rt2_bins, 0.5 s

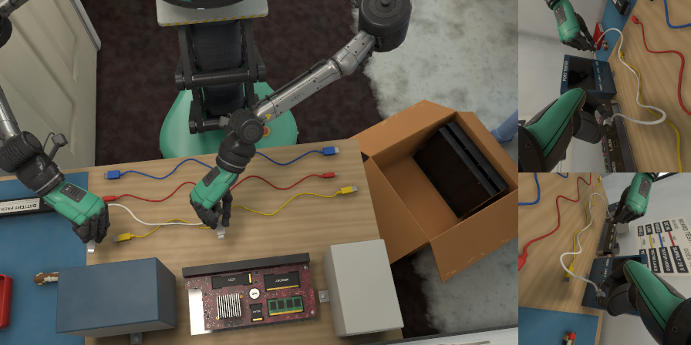R 618 -293 104, 57 -12 -81, 27 96 5, 3, tips 12 34 124, 17 57 125, 6 45 63, -10 43 56, -22 42 51. L 617 -37 101, 58 13 -80, -28 96 -5, 2, tips 9 -34 124, 17 -57 125, 6 -45 62, -10 -43 56, -22 -42 51. Base. Camera 883 12 1004, -37 5 -93, 13 99 0

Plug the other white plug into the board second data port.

0 140 128 125 129 127 176 255 128 120 132 126 136 133 128 128 128 128 128 128 128 128 128 141 87 124 128 129 78 255 128 128 128 128 128 128 128 128 128 128 128 128 128 128 128 128 128 128
